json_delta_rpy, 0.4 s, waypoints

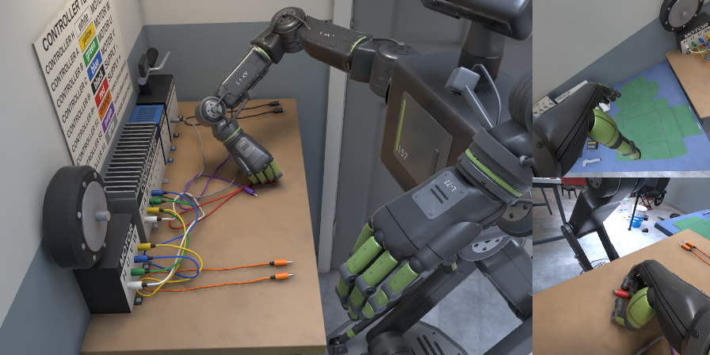R 289 -320 865, -40 -15 -90, -36 93 0, 8, tips 18 31 106, 18 63 108, 7 43 75, -10 40 66, -21 39 60. L 329 333 1232, 0 0 -100, -100 0 0, 96, tips 15 12 123, 21 -106 124, 4 -106 125, -13 -107 122, -28 -104 102. Base. Camera 540 620 1634, -19 -76 -63, -96 26 -2

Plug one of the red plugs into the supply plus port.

{"right": {"position": {"x": 5.2, "y": -15.9, "z": -5.0}, "rotation": {"roll": 0.0, "pitch": -0.1, "yaw": 0.0}, "thumb": {"thumb_x": 0.0, "thumb_y": -0.2, "thumb_z": 0.0}, "index": {"index_x": 0.2, "index_y": -0.8, "index_z": 0.1}, "middle": {"middle_x": 0.0, "middle_y": 0.0, "middle_z": 0.1}, "ring": {"ring_x": 0.0, "ring_y": -0.1, "ring_z": -0.1}, "little": {"little_x": -0.2, "little_y": 0.0, "little_z": -0.3}}, "left": {"position": {"x": -0.2, "y": -0.1, "z": 0.1}, "rotation": {"roll": -0.1, "pitch": 0.0, "yaw": 0.0}, "thumb": {"thumb_x": 0.0, "thumb_y": -0.1, "thumb_z": 0.0}, "middle": {"middle_x": 0.0, "middle_y": 0.1, "middle_z": 0.0}}, "base": {"forward": 0.1, "left": 0.0, "turn_left": 0.0}}
